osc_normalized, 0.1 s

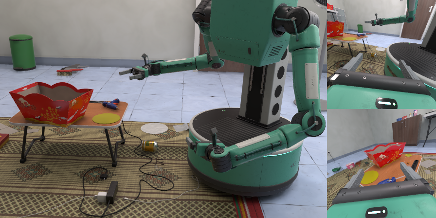R 263 -666 448, 99 -10 -7, -10 -99 0, 110. L 396 54 338, -46 -89 -7, -88 46 -10, 110. Camera 1391 914 968, -63 -69 -35, -75 67 1

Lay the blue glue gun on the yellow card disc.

[-0.001, -0.001, -0.040, 0.000, 0.000, 0.000, -1.00, 0.005, 0.001, -0.044, 0.000, 0.000, 0.000, -1.00]
